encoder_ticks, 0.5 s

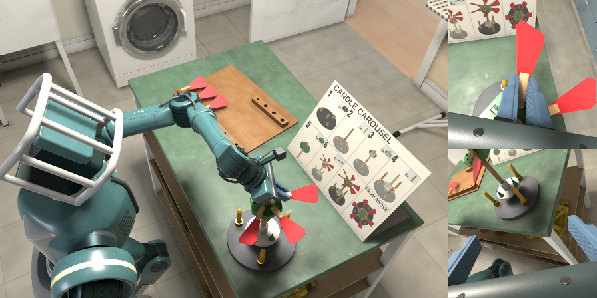R joints -29 53 67 126 -63 84 -11, 318 -363 215, 57 65 -50, 58 -75 -31, 110. L joints 99 -2 -73 80 -123 94 64, 538 -104 261, 65 -10 -76, -19 -98 -4, 11. Torso joints 338. Base. Camera 224 -644 1180, 17 61 -77, 96 -27 0
1715,2653,2810,3487,1331,3000,1920,110,3175,2022,1213,2953,648,3120,2782,11,338,0,0,2048

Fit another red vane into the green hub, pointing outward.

1715,2653,2810,3487,1331,3001,1920,110,3166,2025,1207,2961,642,3115,2788,0,338,0,0,2048
